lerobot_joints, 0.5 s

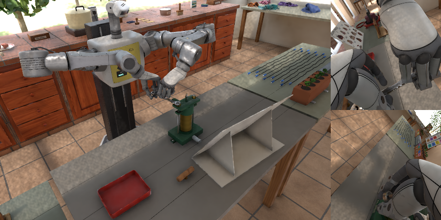R joints 100 74 -81 134 106 -43 -11, 509 -96 203, 18 0 -98, 3 100 1, 5, tips 17 40 134, 26 61 135, 7 61 135, -11 44 71. L joints 98 42 -71 97 121 -57 -8, 581 -73 221, -19 -5 -98, -11 99 -3, 10, tips 17 -32 122, 18 -69 123, 7 -47 80, -11 -43 71. Torso joints 596. Base. Camera 1269 -652 765, -63 53 -57, 65 76 -3
{"right_j1.pos": 99.5, "right_j2.pos": 73.9, "right_j3.pos": -80.7, "right_j4.pos": 133.6, "right_j5.pos": 105.8, "right_j6.pos": -43.3, "right_j7.pos": -11.4, "right_grip.pos": 5, "right_thumb_x.pos": 16.7, "right_thumb_y.pos": 39.8, "right_thumb_z.pos": 134.5, "right_index_x.pos": 25.8, "right_index_y.pos": 60.7, "right_index_z.pos": 135.3, "right_middle_x.pos": 6.9, "right_middle_y.pos": 60.8, "right_middle_z.pos": 135.3, "right_ring_x.pos": -10.7, "right_ring_y.pos": 43.5, "right_ring_z.pos": 71.2, "left_j1.pos": 97.6, "left_j2.pos": 42.1, "left_j3.pos": -71.1, "left_j4.pos": 96.5, "left_j5.pos": 120.7, "left_j6.pos": -57.5, "left_j7.pos": -8.5, "left_grip.pos": 9, "left_thumb_x.pos": 16.7, "left_thumb_y.pos": -32.4, "left_thumb_z.pos": 122.3, "left_index_x.pos": 18.0, "left_index_y.pos": -69.5, "left_index_z.pos": 123.4, "left_middle_x.pos": 6.9, "left_middle_y.pos": -47.0, "left_middle_z.pos": 79.9, "left_ring_x.pos": -10.7, "left_ring_y.pos": -43.4, "left_ring_z.pos": 71.3, "t1.pos": 595.7, "forward.pos": 0.0, "left.pos": 0.0, "turn_left.pos": 0.0}

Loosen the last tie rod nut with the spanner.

{"right_j1.pos": 94.8, "right_j2.pos": 76.9, "right_j3.pos": -75.7, "right_j4.pos": 125.6, "right_j5.pos": 120.8, "right_j6.pos": -50.6, "right_j7.pos": -35.4, "right_grip.pos": 3, "right_thumb_x.pos": 16.9, "right_thumb_y.pos": 39.6, "right_thumb_z.pos": 134.5, "right_index_x.pos": 24.1, "right_index_y.pos": 56.2, "right_index_z.pos": 133.3, "right_middle_x.pos": 6.9, "right_middle_y.pos": 61.5, "right_middle_z.pos": 135.2, "right_ring_x.pos": -10.4, "right_ring_y.pos": 43.5, "right_ring_z.pos": 71.6, "left_j1.pos": 104.9, "left_j2.pos": 43.7, "left_j3.pos": -82.8, "left_j4.pos": 104.8, "left_j5.pos": 105.8, "left_j6.pos": -42.3, "left_j7.pos": 22.3, "left_grip.pos": 10, "left_thumb_x.pos": 16.5, "left_thumb_y.pos": -32.0, "left_thumb_z.pos": 122.3, "left_index_x.pos": 17.9, "left_index_y.pos": -69.2, "left_index_z.pos": 123.3, "left_middle_x.pos": 6.8, "left_middle_y.pos": -47.2, "left_middle_z.pos": 79.9, "left_ring_x.pos": -10.7, "left_ring_y.pos": -43.4, "left_ring_z.pos": 70.5, "t1.pos": 596.3, "forward.pos": 0.0, "left.pos": 0.0, "turn_left.pos": 0.0}
